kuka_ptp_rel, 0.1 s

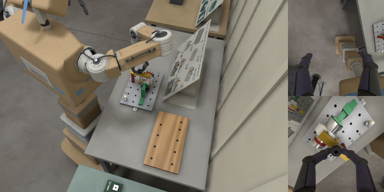R joints 99 35 -114 115 -70 -2 18, 341 -248 155, 1 0 -100, -87 49 -1, 23, tips 0 -20 146, 0 20 146. L joints 136 27 -108 108 -82 40 -103, 347 218 396, 0 0 -100, 0 -100 0, 126, tips 0 75 146, 0 -74 147. Torso joints 668. Base. Camera -347 -782 1207, 44 32 -84, 59 -81 0

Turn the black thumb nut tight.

R: PTP_REL {A1 -0.19, A2 0.06, A3 0.61, A4 -0.04, A5 -0.59, A6 0.12, A7 12.80}
R: GRIP(8.3)
L: PTP_REL {A1 0.10, A2 -0.03, A3 -0.01, A4 -0.11, A5 -0.08, A6 0.12, A7 -0.11}
